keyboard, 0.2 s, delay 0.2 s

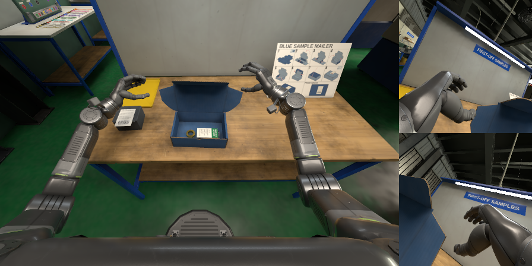R 194 347 567, -63 44 64, -22 -89 39, 67, tips 15 6 125, 21 88 126, 4 88 125, -13 88 122, -28 91 109. L -232 348 512, 89 20 41, 27 49 -83, 57, tips 15 -11 125, 21 -83 126, 4 -83 125, -12 -83 122, -27 -86 109. Base. Head 0 52. Camera 1426, 0 79 61, 100 0 0

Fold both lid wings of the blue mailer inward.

L> d5 w12 i5 j6
